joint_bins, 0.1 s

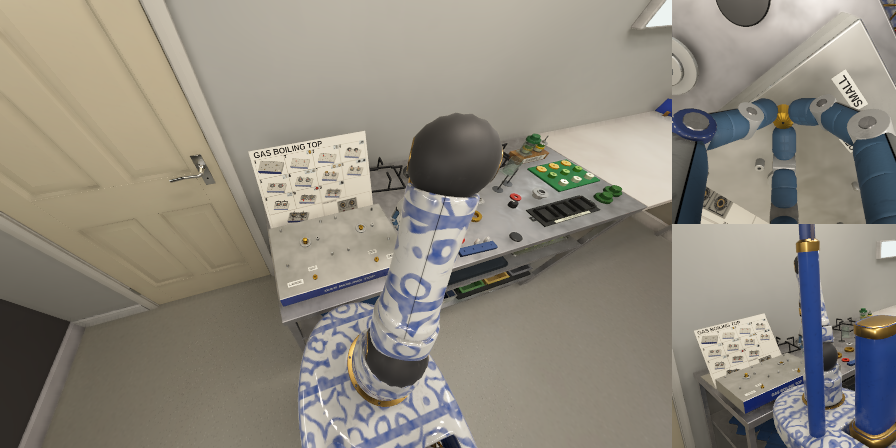R joints 25 19 -13 115 6 47 -152, 388 -234 1000, 1 0 -100, -36 93 0, 10, tips 0 -14 145, 12 6 145, -11 6 145. Torso joints 576. Base. Camera 14 129 1595, 61 -20 -77, -31 -95 0

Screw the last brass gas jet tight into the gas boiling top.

128 128 128 128 128 128 127 0 128 128 128 128 128 128 128 128 128 128 127 135 128
